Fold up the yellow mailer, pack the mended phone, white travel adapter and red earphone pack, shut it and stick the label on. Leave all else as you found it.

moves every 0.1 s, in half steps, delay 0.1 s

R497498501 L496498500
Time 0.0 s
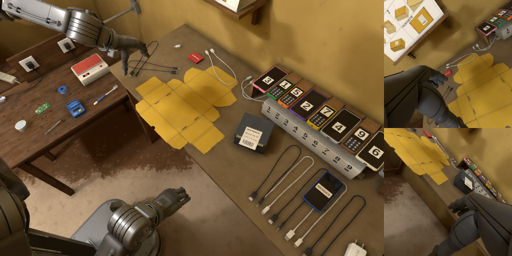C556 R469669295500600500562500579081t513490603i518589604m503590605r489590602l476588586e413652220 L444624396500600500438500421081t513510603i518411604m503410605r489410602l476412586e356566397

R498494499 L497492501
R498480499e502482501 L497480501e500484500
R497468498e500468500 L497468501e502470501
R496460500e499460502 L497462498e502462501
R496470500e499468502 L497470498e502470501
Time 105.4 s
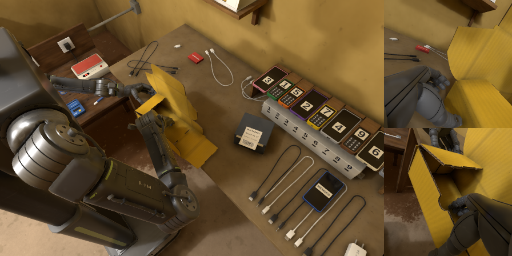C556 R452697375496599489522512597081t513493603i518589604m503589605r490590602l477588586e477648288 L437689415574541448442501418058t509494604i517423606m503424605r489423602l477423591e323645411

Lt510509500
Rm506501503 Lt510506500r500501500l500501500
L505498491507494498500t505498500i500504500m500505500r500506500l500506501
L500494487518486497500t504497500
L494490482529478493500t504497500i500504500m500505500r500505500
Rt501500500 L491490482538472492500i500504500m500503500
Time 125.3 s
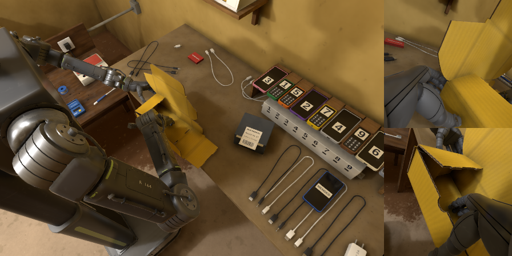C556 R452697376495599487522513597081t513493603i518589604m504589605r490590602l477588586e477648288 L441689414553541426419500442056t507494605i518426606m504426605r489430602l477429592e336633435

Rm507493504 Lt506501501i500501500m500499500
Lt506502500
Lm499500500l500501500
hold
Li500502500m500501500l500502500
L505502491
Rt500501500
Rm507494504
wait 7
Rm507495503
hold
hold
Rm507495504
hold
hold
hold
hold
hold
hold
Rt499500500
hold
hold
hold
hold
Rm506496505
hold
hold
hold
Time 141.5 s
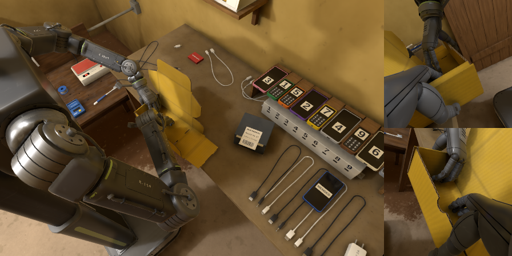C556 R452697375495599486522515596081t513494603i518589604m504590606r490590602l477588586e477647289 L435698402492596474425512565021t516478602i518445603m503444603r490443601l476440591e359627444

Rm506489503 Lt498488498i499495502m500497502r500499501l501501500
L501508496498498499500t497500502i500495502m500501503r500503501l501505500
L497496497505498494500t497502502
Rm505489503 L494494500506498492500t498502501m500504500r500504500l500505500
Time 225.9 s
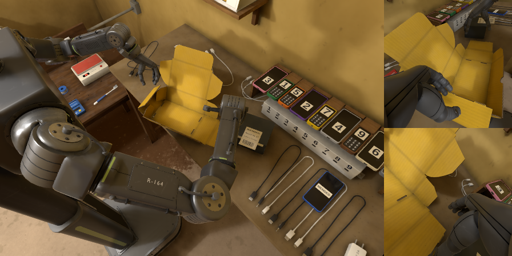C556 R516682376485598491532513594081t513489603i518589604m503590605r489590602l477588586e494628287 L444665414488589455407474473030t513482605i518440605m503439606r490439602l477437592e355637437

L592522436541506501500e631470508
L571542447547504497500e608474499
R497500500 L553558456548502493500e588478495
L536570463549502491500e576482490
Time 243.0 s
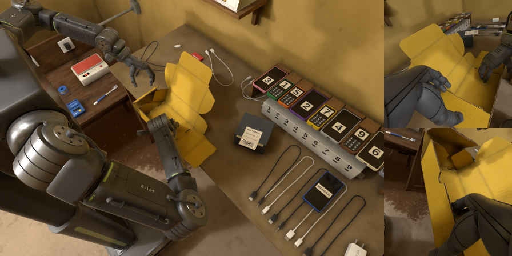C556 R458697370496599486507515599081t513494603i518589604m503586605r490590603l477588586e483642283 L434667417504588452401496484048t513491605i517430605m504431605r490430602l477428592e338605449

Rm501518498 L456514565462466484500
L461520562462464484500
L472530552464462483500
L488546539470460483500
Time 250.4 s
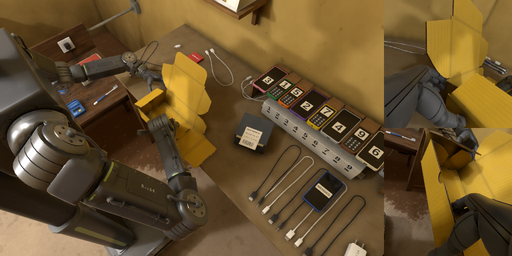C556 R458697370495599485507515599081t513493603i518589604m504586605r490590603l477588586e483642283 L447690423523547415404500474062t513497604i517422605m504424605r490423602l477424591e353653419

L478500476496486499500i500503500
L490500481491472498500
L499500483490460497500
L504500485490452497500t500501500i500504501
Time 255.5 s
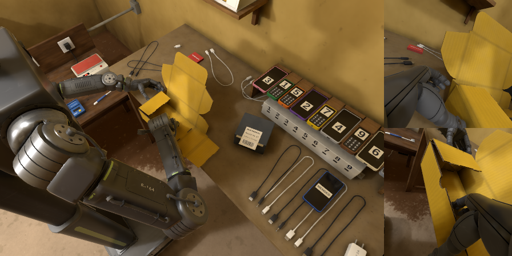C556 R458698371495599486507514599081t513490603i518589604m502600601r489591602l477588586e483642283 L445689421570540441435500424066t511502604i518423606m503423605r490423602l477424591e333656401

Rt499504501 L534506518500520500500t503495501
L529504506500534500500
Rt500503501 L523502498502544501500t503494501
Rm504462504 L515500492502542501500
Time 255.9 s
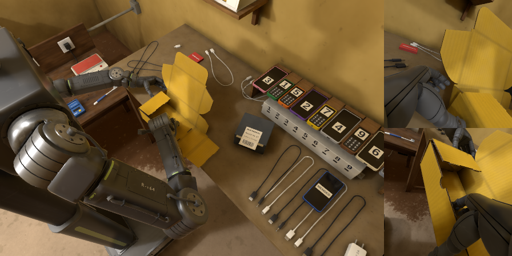C556 R459698372495599486507514599081t512493604i518589604m502599601r489591602l477588586e483642283 L449690423561540431425499434065t512501604i518423606m503423605r490423602l477424591e341656406

Rt500502501 L504500485500534500500t503493500
L492498478500522500500
Ri499500500m504462504 L483498473t503496500
L476498469500506500500
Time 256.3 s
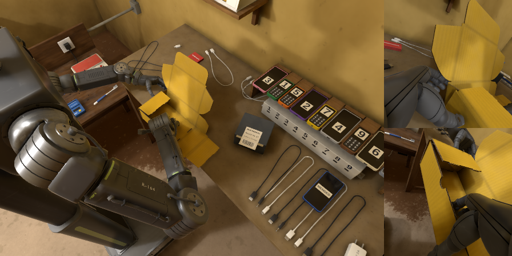C556 R459698372495599486507514599081t513492604i518589604m502599601r489591602l477588586e483642283 L449689421550540423416500445058t512494604i518423606m503423605r490423602l477424591e344656409

L473498467t503501500
Rt500503500 L476498469t504502500i500502500
Rm505462504 L484500476t503503500
Rt500502500 L492500485t503503501i500503500
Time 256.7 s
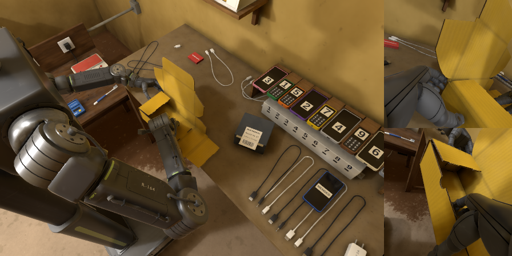C556 R459698372495599487507514599081t513493604i517589604m502599601r489591602l477588586e483642283 L445689417548540422415500447060t513494604i518421605m503423605r490423602l477424591e340655408

Lt503503501i500504500
R494534482 L501500493500498500500t502503500
L505500491500494500500
Rm504464505 L505500491500492500500
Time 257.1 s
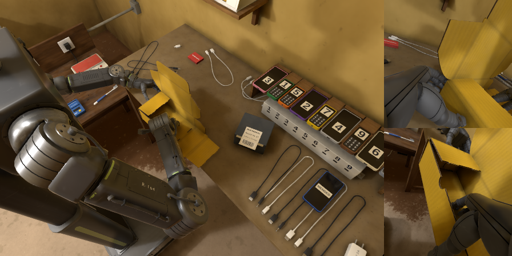C556 R459698372495599486508514599081t514493604i517589604m503598601r489591602l477588586e483642283 L444689416549540422415500447062t513498605i518423605m503423605r490423602l477424591e338655407

Rt499500500 Lt502501500i499503500
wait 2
L505502491
Rm504465505
Ri501500500 Lt503499501
Lt503498501
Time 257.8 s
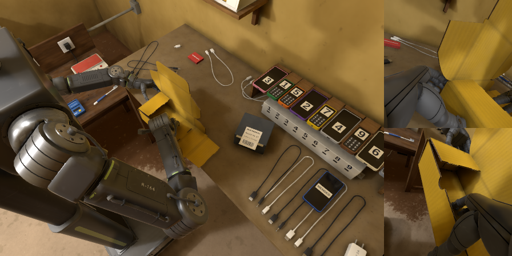C556 R459698372495599487508514599081t513492603i518589604m504597601r489591602l477588586e483642283 L444689416550540423416500445063t512500605i517424605m503423605r490423602l477424591e338655406

Rm504466505 Li501501501
L503502490500496500500t503500501i501498501m500498500r500497500l500497499
Rm503466506 L501502490500488500500t503501500i501497501m500497500
L499500489500478500500i500497500
Rm503467506 L496500492502468501500
Ri499500500 L494500495502458501500
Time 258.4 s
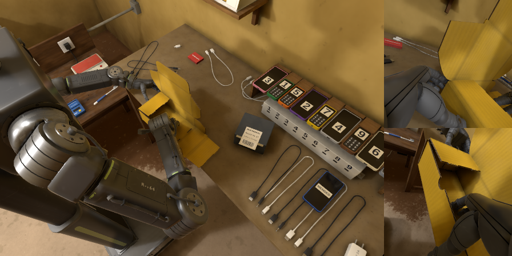C556 R459698372495599487508514599081t513492603i518589604m503597602r489591602l477588586e483642283 L444689416553540425419499442067t512501605i518421606m503421606r489420602l477421590e337655405

L493500496500452500500
L493500496501450498500t505499501
Rm504468505 L497500495501462498500e476502457
Lt506498501
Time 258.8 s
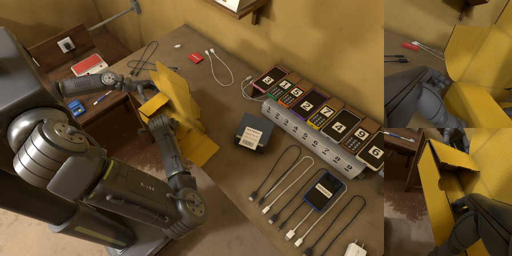C556 R459698372495599487507514599081t513492603i517589604m503596603r489591602l477588586e483642283 L442689417567541438433499426070t511503604i518421606m503420605r489420602l477421590e331655400

L506502492500486497500t507497501
hold
Lt509496501
hold
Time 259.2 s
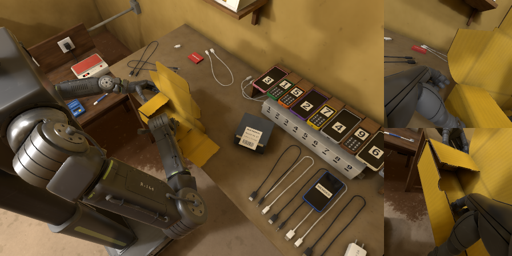C556 R459698372495599487507514599081t513492603i517589604m503596603r489591602l477588586e483642283 L442688418573541445440500420070t509503604i518421606m503420605r489420602l477421590e329654398

Lt510495501
Lt511495501
Lt511496501i500499500
L506502487502496501500t505493501i500504500m500506500r500505500l500507502
L501502480503496505500t504488501i500510500m500510500
L496500476512490505500t504494501i500501500m500501500l500501501
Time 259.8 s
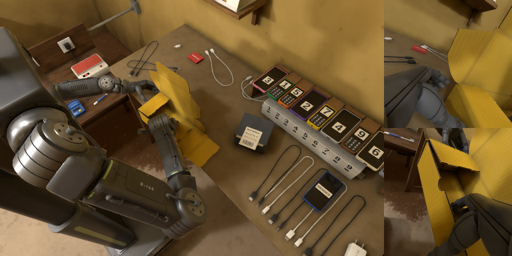C556 R459698372495599487508514599081t513492603i517589604m503596603r489591602l477588586e483642283 L442688418573541445440500420069t509503604i518421606m503421606r490421602l477423590e328654398

L494498476523480498500t504480500i500506500m500503499r500504500l499500500
L492494478530472492500t506468496i499514499m500507499r500505500l500502500
L491492479537468487500t507462492i499520498m500511498
L494488485541476485500t508466489i500520496m500513498
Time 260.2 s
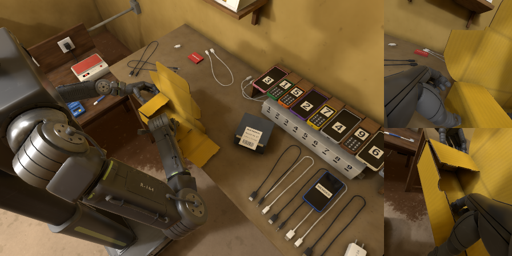C556 R459698371495599487508514599081t513492603i517589604m503596603r489591602l477588586e483642283 L440688415576546453444507417044t508487604i518431606m503429605r490427602l477427592e326655390

L498488490543492486500t502522502i501491500m500498501
L499486492543508486500t500533506i501485501
L501488493544516488500t499530506i500482502
Rm504468504 L502492488544520488500t501524503i500494500m500497500
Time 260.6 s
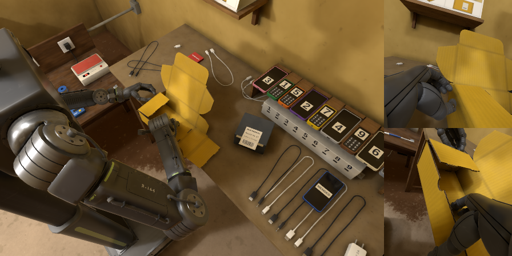C556 R459698371495599487508514599081t513492603i517589604m503596603r489591602l477588586e483642283 L439685414582548470452533419032t511477602i518433605m503432605r490430602l477428592e323652392

L504492485544522488500t503521501i500499500
L507492482542524488500t505519500i500502500
L507492482539528488500t507516500
L506494484537532490500t509512500
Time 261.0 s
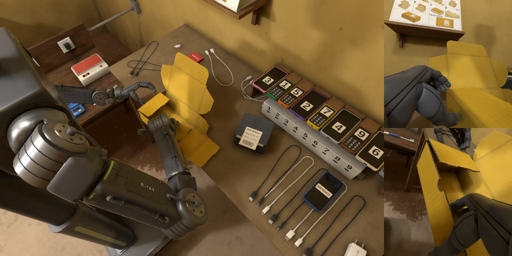C556 R459698371495599487508514599081t513492603i517589604m503595603r489591602l477588586e483642283 L439684413582550473447552433049t507491604i518430605m503430605r490430602l477428592e322648404

L507496485535536490500t511509500
L507496485533538489500t512505500
Rt499501500 L507496485532540490500t512501500
Rm504469505 L504496485532540490500t512499501
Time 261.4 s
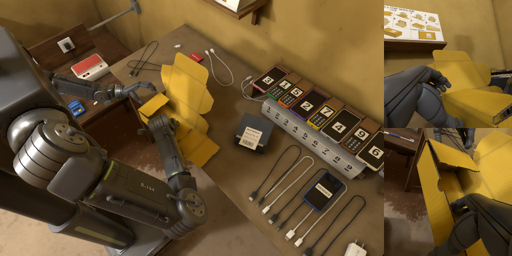C556 R459698372495599487508514599081t513492603i517589604m503595603r489591602l477588586e483642283 L440683410580551467439568458057t509500604i518431605m503430605r490430602l477428592e327642421

L504496485532540490500t511496501
L504496485529538490500t511495501
L503496484529538490500t509493501
L503496484529538490500t508491500
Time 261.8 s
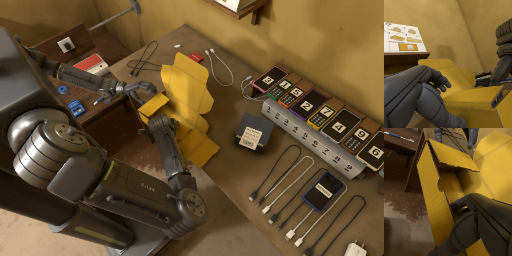C556 R459698371495599487508514599081t513493603i517589604m503595603r489591602l477588586e483642283 L440682408575553460437576484057t513500604i518431605m503430605r490430602l477428592e333637430

L503496484532540490500t508490500
Rt498501500 L503496484532540493500t507489500
L503498484532538496500t506488500
L506498484532532506500t505488500
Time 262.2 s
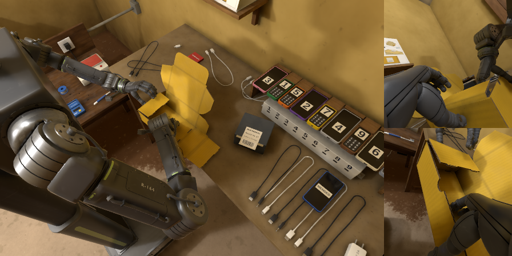C556 R459698371495599487508513599081t513493603i517589604m503595603r489591602l477588586e483642283 L439682406569556455440580508054t515497604i518431605m503430605r490430602l477428592e337634434

Rt499501500 L510500485533526517500t505487500
L513502485532520527500t504487500
Rt499501500 L514504486533516533500t504486500
L516504484533512535500t503486499
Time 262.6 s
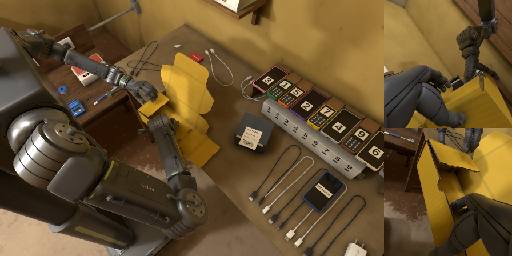C556 R459698372495599487508513599081t513493603i517589604m503595603r489591602l477588586e483642283 L439682404558568456439573531052t515495604i518431605m503430605r490430602l477428592e341629440

L516504484533512535500t503486499
L516506484534510537500t503486499
L516506484534510537500t503486499
L516508484534510537500t502485499
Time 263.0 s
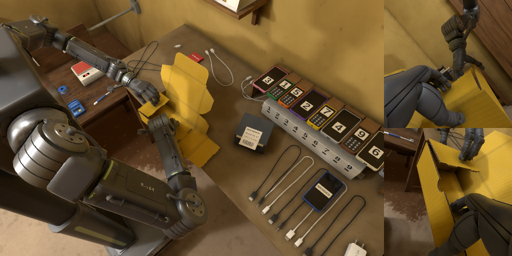C556 R459698372495599487508514599081t513493603i517589604m503595603r489591602l477588586e483642283 L440684403538587468429550549051t514494604i518431605m503430605r490430602l477428592e352616449

L516508484533512535500t500490500i500502500m500501500r500505500l500505500
Rt500501501 L513510487534512537500t500489500i500504500m500502500r500506500l500506500
L513514490534512537500
Rm505469504 L509518495534510537500
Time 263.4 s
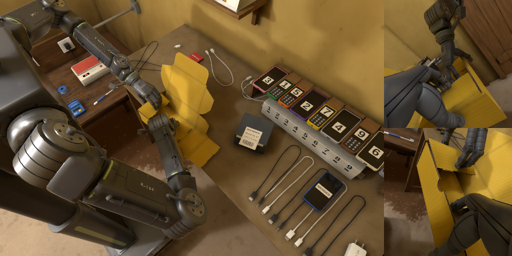C556 R459698371495599487508513599081t513492603i517589604m503595603r489591602l477588586e483642283 L441685401522596480425530559053t512497604i518432605m503431604r490433602l477433592e367604454

L507526498533508535500t500485500i500502500
Rt499502500 L506536500525506529500t500483499i500502500m501501501e615444469
Re499508520 L503546500516504521500t500482499i500503500e576486475
L500550503508502515500t500481499i500504501
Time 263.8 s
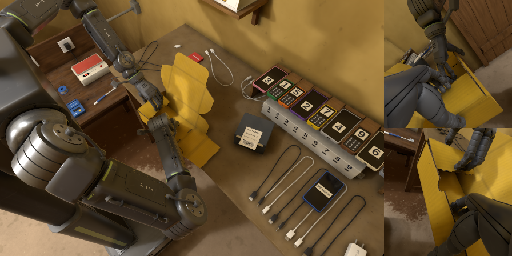C556 R459698371496599487508513599081t513492603i517589604m503596603r489591602l477588586e482642283 L442685400507600494426509566053t513498604i517433604m503433603r490435602l477434592e386588452

Rt500502500 Lt500479499
R507502504500500500500m504469504 L505502504500500500500t500478499i500505502m501501503
Rt500498501 L506502502t500477499
R507504504t500497500 Lt500477498i500508501m501503502
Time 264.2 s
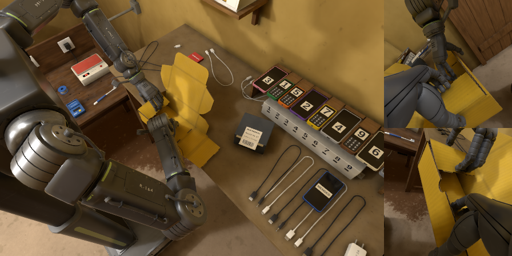C556 R458697371496599487508513599081t513494603i517589604m507587605r489591602l477588586e483642283 L442685400506600494426509567053t514497604i517432603m503432603r490435602l477434592e387588452

Rt500498500m500488501 Lt500476498m500504501
Rt500500499m500496501 Lt500475497i500510499
Rm500502501
R500504497t499501500m499505501 Lt500473496i500511499m500505500
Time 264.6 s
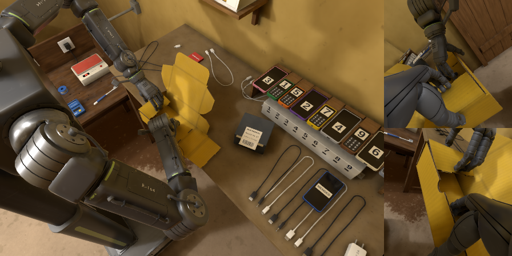C556 R459697372496599488508512599076t514490603i518588604m508567608r489591602l477588586e482642283 L443684401507599493426510567052t514496605i517432605m503431604r490436602l477434592e385588452

Rt498502501m499508501
Rt499504501m499511500
Rt499505501m499515500 Lt500475496i500510499
Rm498518499 Lt500477497i500509499
Rm498519499 Lt500478497m500505500
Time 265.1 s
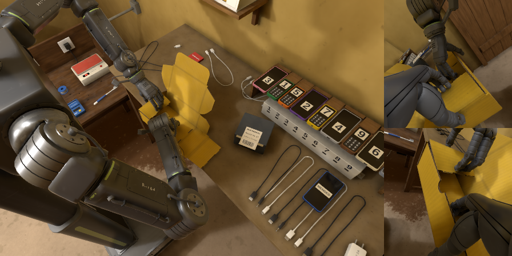C556 R459697372496599487508513599075t513493603i518589604m506571607r489591602l477588586e483642283 L443684401507600493426510567051t514495605i517432605m503431604r490436602l477434592e385588452

Rm498521497 Lt500479498i500508500m501504501
Rm497522496 Lt500480498
Rt500499500m498520495
Rm498514496 Lt500481498i500507499m500504500
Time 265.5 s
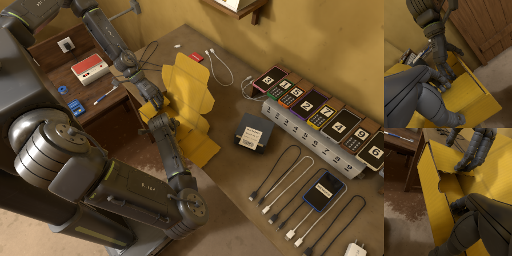C556 R459697372496599487508513599081t512495603i517589604m503592605r489591602l477588586e483642283 L443684401507600493426510567051t514495605i517432605m503431604r490436602l477434592e385588452

Rt501500500m499506498
Rm501494502 Lt500482498
Rm502490503
Rm502489503 Li500506500m500503501
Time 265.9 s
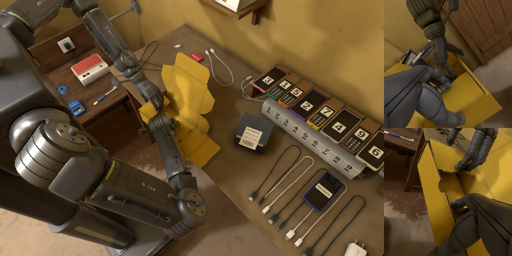C556 R459698372496599487508514599081t513494603i517589604m502600602r489591602l477588586e483642283 L443684401507600494426509567051t514495605i517432605m503431604r490436602l477434592e386588452

Rm501490503
Rt499500500m501490503 Lt500483499
Rm500491502 Lt500484499
Rm500491502
Rm500491502
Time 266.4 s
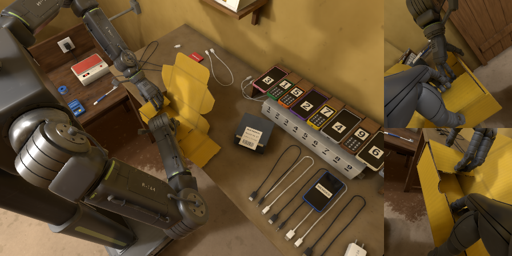C556 R459697372496599488508513599081t513493603i517589604m504592605r489591602l477588586e483642283 L443684401507600494426509567051t514495605i517432605m503431604r490436602l477434592e386588452

hold
hold
Rm500493501
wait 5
Rm500496501
hold
Rm500496502
Rt499501500m500497502
hold
hold
Rm500498501
Rm500498500
Rm500499500
hold
hold
Rm500499501
hold
Rm500500501
hold
hold
Rt500501500m500501500
hold
hold
hold
Rm500501500
hold
Rm500502500
hold
hold
L501500498500500500500
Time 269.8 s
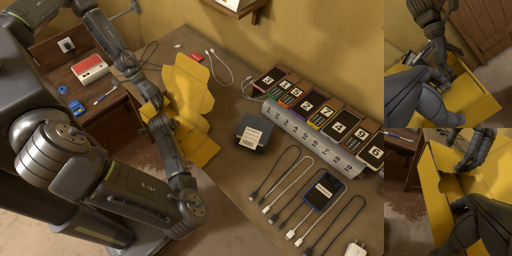C556 R459697372496599488508513599081t513494603i517589604m503589605r489591602l477588586e483642283 L443684401507600494426509567051t514495605i517432605m503431604r490436602l477434592e386588452

hold
Rm500502500
Rm500503500
Rt501500500 L501500498500500500500
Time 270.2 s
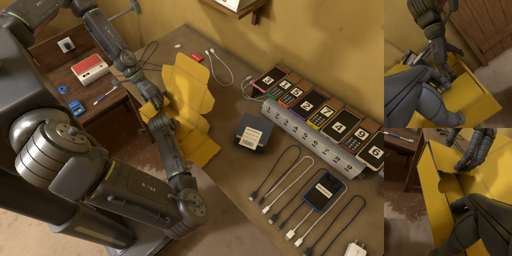C556 R459697372496599488508513599081t513494603i517589604m503589605r489591602l477588586e483642283 L442684401508599493427511567051t514495605i517433605m503430605r490436602l477434592e385588452

hold
hold
hold
R504494501488494505500m499504501 Li500504500
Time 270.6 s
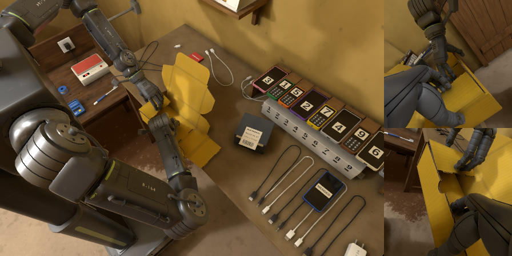C556 R459697372496599488508513599081t514494603i517589604m503589605r489591602l477588586e483642283 L442684401508599492427511567050t514494605i517433605m503430605r490436602l477434592e384589452

R510484501478486508500t499500501 Lt499488500i500502500m501502500r500498500l500498500
R517484489479486506500t499500500 Lt499495500i500497500m501499500r500494500l500496501
R522492474 Lt499500500i500495500m500497500r500492500l500492500
R514508470m501499499 Lt499502500i500495500
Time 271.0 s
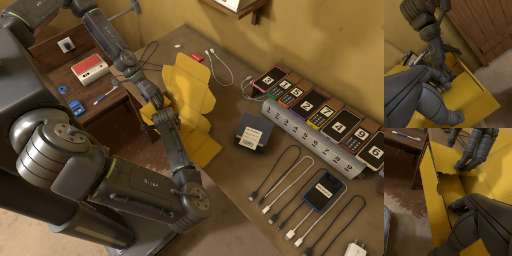C556 R461696371494598479502521598081t514493603i517589604m502592606r489591602l477588586e485640286 L443684401508599492427511567049t514492605i517432605m503429605r490432602l477431592e384589452

R506522477t499497500m501498499 Li500495500m500498500
R500534484499500502500t499496501m501496500 Li500498500l500498500
R501542490t499497500 Lm500498501r500499500
R499542492m501492502 L499506502506498508500i500501500
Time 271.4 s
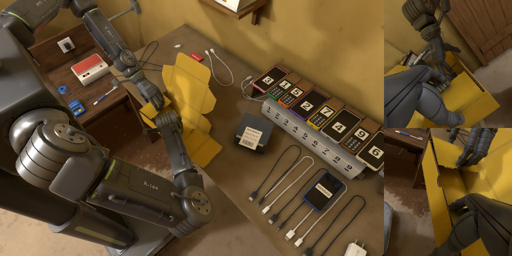C556 R462697368494598480500520598081t513489603i517589604m503595603r489591602l477588586e486639283 L443684401508599493427511567055t513494605i517427605m503428605r490427602l477425592e384588452

Rm501491504 L499510504510496513500t500496500i500502500m500501501e532480490
Rm501490505e495510509 L498508506502494504500t500490499i500505500m501504500e493506502
Rt499504502m501489506r500499500 L497506510488490490500t501483499i500508500m501506500
Rm501487506 L494504513474488475500t500503500i500499500m501501501
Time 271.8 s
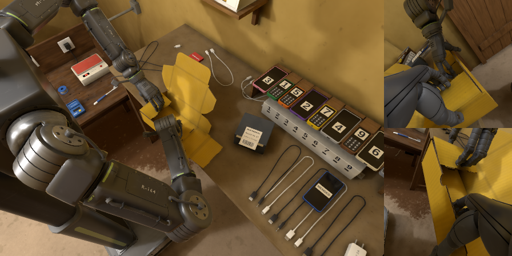C556 R462698368495599484501516599081t513488603i517589604m503595601r489590602l477588586e485639282 L442684401507600494425509565050t512491605i517429605m503426605r489427602l477426592e384589452

Rt499503501i501500500m501486507 L493500515467488467500
L496498515467486465500t500506500i500496500
Rm502487507 L496496515466486463500t500503500
Rm502487507r500501500 L494496516466486463500t500500499
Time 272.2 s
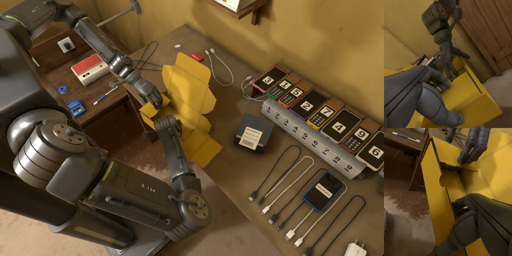C556 R462697369496599485501515599081t513490603i518589604m503592603r489589602l477588586e485639282 L442684401523595479425531558055t512495605i517427605m504427606r489427602l477426592e369600454

Rt498501500m502486507 L492496516466486463500t500498500i500501500
Rm502485507 L490498518467486462500i500501500
Ri499500500 L492498516465486460500m499500499
Rm502485506 L492500516465486460500t501498500
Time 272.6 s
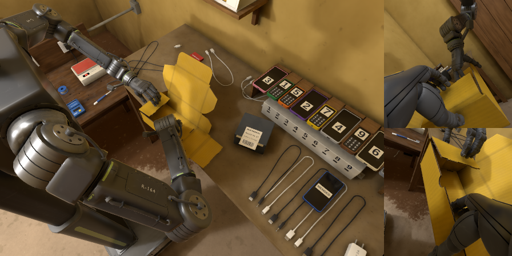C556 R462697369496599486501514599081t513491603i518589604m503591605r489591602l477588586e485639281 L440682403545582463431558543055t512495605i517428605m504427606r489427602l477426592e351616449

L492500516466484463500
Rm502485505 L494502516466480469500t501498500
L498502514465474479500
Rm502484504 L501504514465466489500
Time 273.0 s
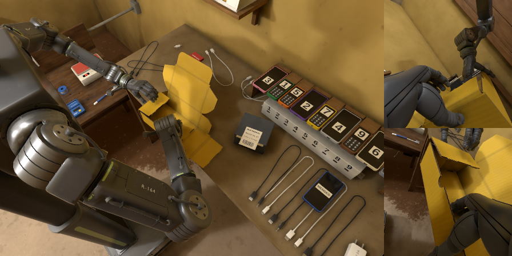C556 R462697369496599486501514599081t512491603i517589604m503591605r489591602l477588586e485639281 L439682405561565455439575525054t513494604i517428605m503427605r489427602l477426592e345625444

Rt500501500 L504504514467462499500
L504506514468460504500
L504506514468460507500
Rm502484504 L504506511468460510500t499499500
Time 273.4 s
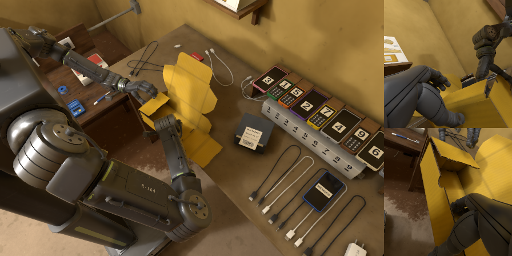C556 R462697369496599486501514599081t513492603i517589604m503591605r489591602l477588586e485639281 L440682407570557457437578502054t513494604i517428605m503427605r490427602l477426592e341628440

L504506511468458510500
L504506511468458510500
Rt500501500 L501508511468458510500
L501508511468460510500
